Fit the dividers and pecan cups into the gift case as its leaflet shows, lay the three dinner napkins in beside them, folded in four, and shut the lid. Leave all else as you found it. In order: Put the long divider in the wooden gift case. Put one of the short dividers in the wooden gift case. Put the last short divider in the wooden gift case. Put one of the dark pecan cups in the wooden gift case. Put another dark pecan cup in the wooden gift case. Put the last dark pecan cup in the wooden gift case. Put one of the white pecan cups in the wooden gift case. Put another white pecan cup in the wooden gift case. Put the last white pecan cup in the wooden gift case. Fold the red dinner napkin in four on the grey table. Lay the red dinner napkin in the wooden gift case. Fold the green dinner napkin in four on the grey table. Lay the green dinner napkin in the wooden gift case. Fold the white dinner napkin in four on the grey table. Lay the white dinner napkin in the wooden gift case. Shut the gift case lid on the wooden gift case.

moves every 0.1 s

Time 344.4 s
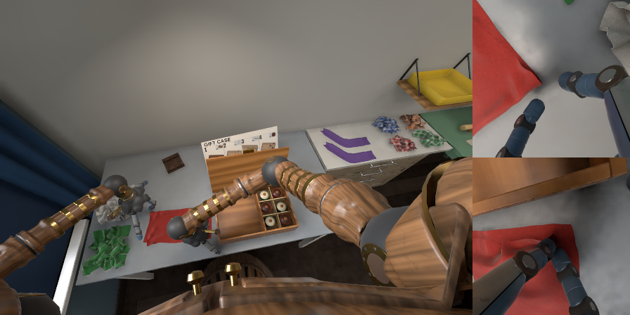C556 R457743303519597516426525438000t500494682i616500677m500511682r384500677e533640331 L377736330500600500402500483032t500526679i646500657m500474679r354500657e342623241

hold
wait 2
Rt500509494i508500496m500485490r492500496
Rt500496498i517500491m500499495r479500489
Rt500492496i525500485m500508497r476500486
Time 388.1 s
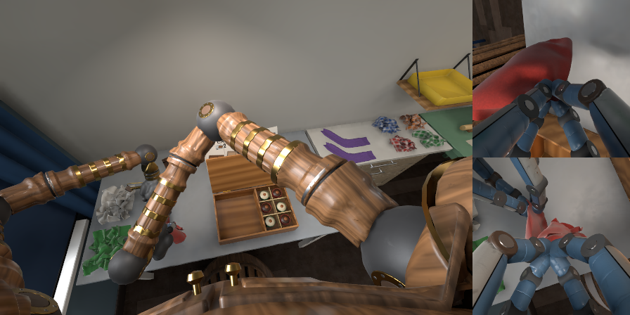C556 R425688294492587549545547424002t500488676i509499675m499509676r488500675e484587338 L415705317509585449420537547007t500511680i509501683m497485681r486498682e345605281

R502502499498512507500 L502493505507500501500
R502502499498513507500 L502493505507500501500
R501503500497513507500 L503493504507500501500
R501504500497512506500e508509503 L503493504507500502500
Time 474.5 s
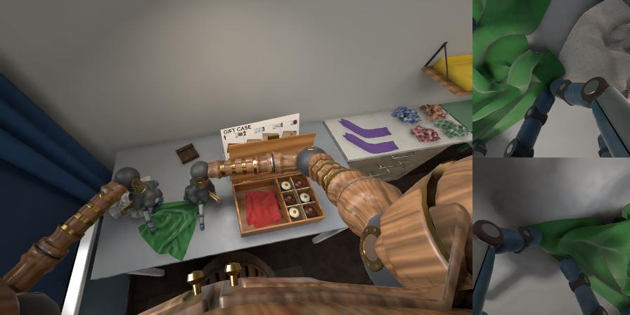C556 R450725338483599497403483482040t500470679i646500658m500530679r354500657e564636337 L397719329500600500402500482000t500512679i615500677m500493679r385500677e352637236

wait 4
Rt500496501
hold
hold
R502501499500500499500
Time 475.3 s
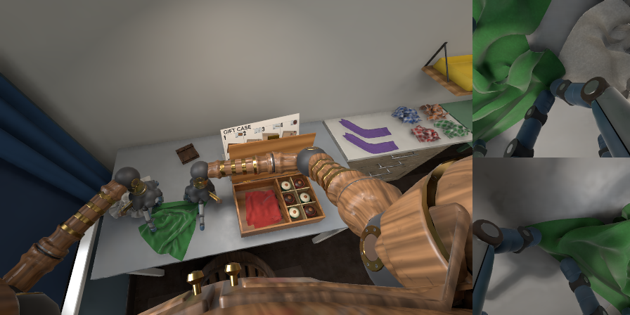C556 R450725338483599497403483482040t500470679i646500658m500530679r354500657e564636337 L397719329500600500402500482000t500512679i615500677m500493679r385500677e352637236

R501502499500500498500
R500502499501500496500
R500503499501500495500t500497502
R500503499501500494500
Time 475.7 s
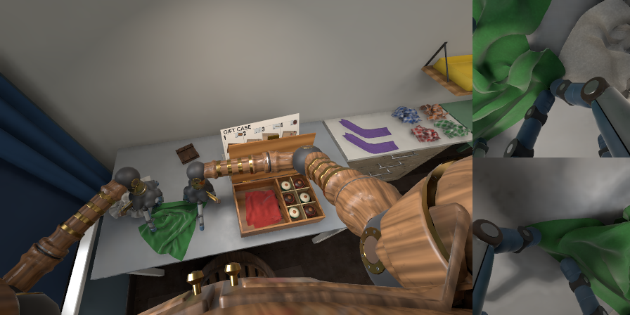C556 R449726338488599498402487482040t500470679i646500658m500530679r354500657e559635338 L397719329500600500402500482000t500512679i615500677m500493679r385500677e352637236

R500504499501500493500e480494506
R500504499501500494500
R500503499501500495500
R501503499501500497500
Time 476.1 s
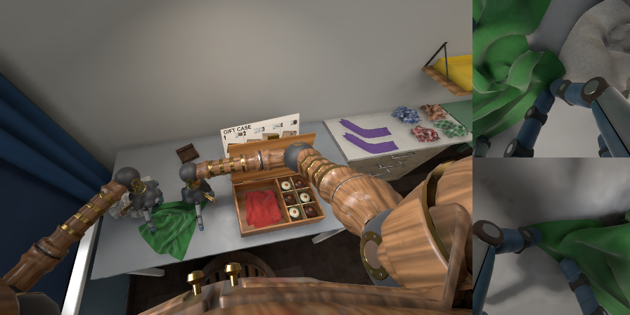C556 R449726338499600499402498482039t500471679i646500658m500530679r354500657e552632340 L397719329500600500402500482000t500512679i615500677m500493679r385500677e352637236

R501503499501500499500
Rt500496502
R502503499500500500500
Rt500496502
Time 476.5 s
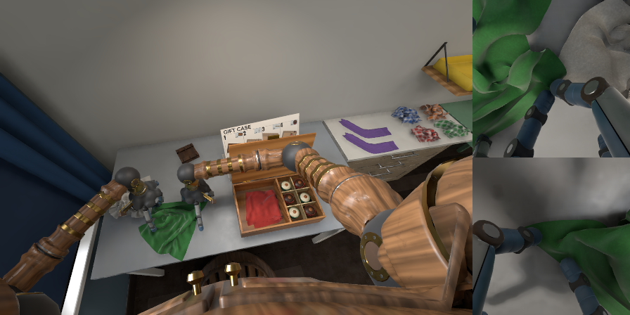C556 R449726338500600500402500482039t500471679i646500658m500530679r354500657e550632341 L397719329500600500402500482000t500512679i615500677m500493679r385500677e352637236

hold
Rt500498501m500500501
R501503499t500504500m500496500
R500502499t500505500
R499503499t500505500m500495500
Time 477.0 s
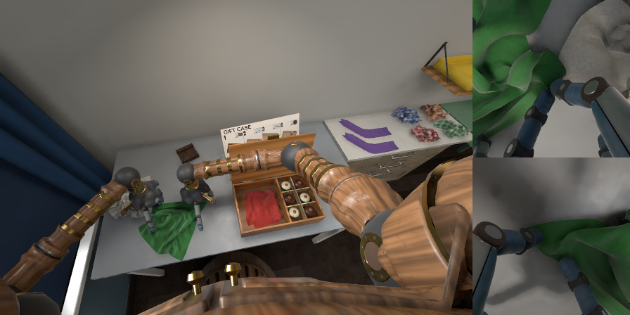C556 R449726338500600500402500482033t500474679i646500658m500527679r354500657e550632341 L397719329500600500402500482000t500512679i615500677m500493679r385500677e352637236

R499502499t500505500m500496500
R499502498t500504500m499496500
R498502498t500504500m499496500
R498502498t500504501m500496501
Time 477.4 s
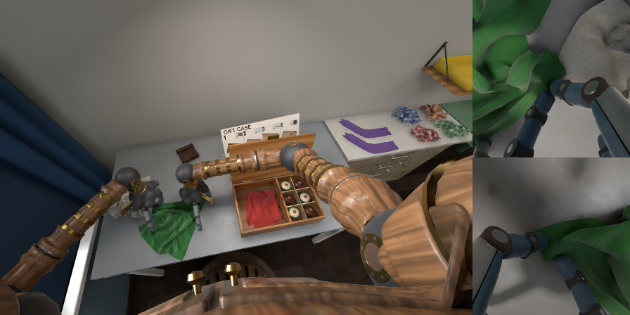C556 R447727338500600500402500482022t500480678i646500658m500522678r354500657e549632340 L397719329500600500402500482000t500512679i615500677m500493679r385500677e352637236

R498502498t500503501m500497501
R498502499t500504501m500496501
R498502499t500504500m500496500
R499502498t500504500m500496500
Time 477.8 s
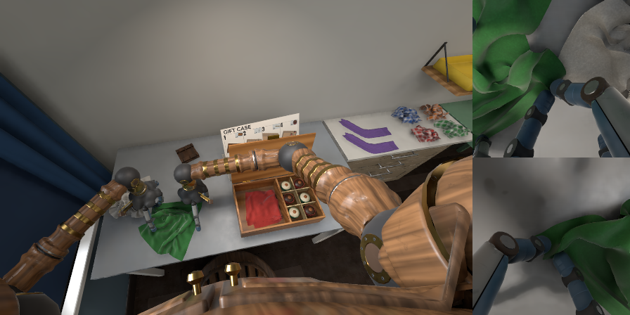C556 R446726338500600500402500482009t500487678i646500658m501516678r354500657e547632340 L397719329500600500402500482000t500512679i615500677m500493679r385500677e352637236

R499502498t500504500m499496500
R498502498t500503501m500496501
R498502499t500503501m500497501
Rt500499500m500496500
